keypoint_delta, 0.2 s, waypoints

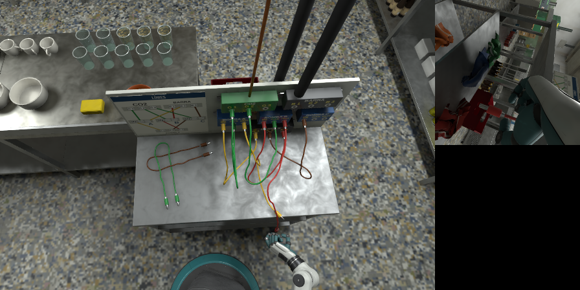R 264 1268 64, 11 46 88, -99 3 10, 18, tips 17 24 107, 17 70 108, 6 44 74, -10 40 66, -21 39 59. Base. Camera 2003, -1 93 36, 100 1 0

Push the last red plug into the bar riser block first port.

R503519527505501499497503500t499497500i499502500m500500500r500501499l499500500 B500500500
